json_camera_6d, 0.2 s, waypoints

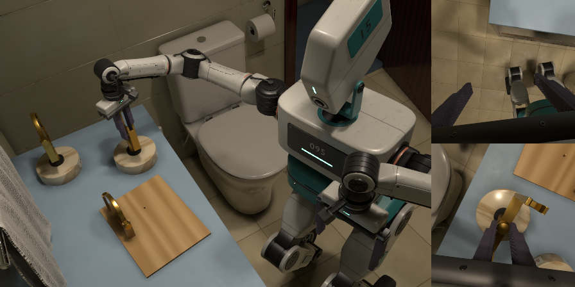R -295 -36 1524, 11 69 71, -63 60 -49, 25. L 297 232 1024, 10 69 72, -70 -46 55, 128. Base. Camera 1928, -11 -69 -72
{"right": {"position": [-0.295, -0.036, 1.524], "rotation": [0.768, 0.396, -0.504, -0.631, 0.603, -0.488], "gripper": 0.025}, "left": {"position": [0.297, 0.232, 1.024], "rotation": [-0.707, 0.558, -0.436, -0.700, -0.460, 0.546], "gripper": 0.128}, "base": [0.000, 0.000, 0.000]}

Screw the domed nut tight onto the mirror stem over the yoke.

{"right": {"position": [-0.296, -0.036, 1.524], "rotation": [0.000, 0.718, -0.696, -0.994, 0.073, 0.076], "gripper": 0.000}, "left": {"position": [0.297, 0.232, 1.024], "rotation": [-0.707, 0.558, -0.435, -0.700, -0.460, 0.546], "gripper": 0.128}, "base": [0.000, 0.000, 0.000]}
